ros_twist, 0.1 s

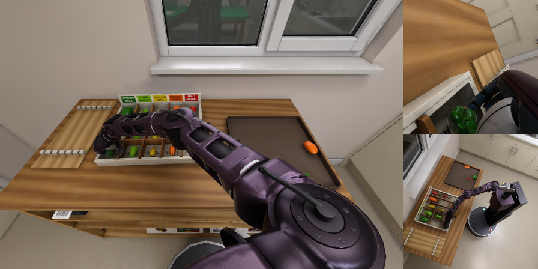R 649 62 41, 31 -10 -95, 30 95 0, 19, tips 13 17 104, 13 60 105, 6 38 53, -9 36 47, -18 35 43. Base. Head -34 49. Camera 116 -45 584, 54 -37 -75, -56 -83 0

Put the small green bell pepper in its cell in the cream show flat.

twist: {linear: {x: 0.000, y: 0.000, z: 0.000}, angular: {x: 0.00, y: 0.00, z: 0.00}}
gripper: {position: 0.004}
thumb: {thumb_x: 0.000, thumb_y: 0.000, thumb_z: 0.000}
index: {index_x: 0.000, index_y: 0.000, index_z: 0.000}
middle: {middle_x: 0.000, middle_y: 0.000, middle_z: 0.000}
ring: {ring_x: 0.000, ring_y: 0.000, ring_z: 0.000}
little: {little_x: 0.000, little_y: 0.000, little_z: 0.000}
cmd_vel: {linear: {x: 0.000, y: 0.000}, angular: {z: 0.00}}
head: {pan: 0.00, tilt: 0.00}
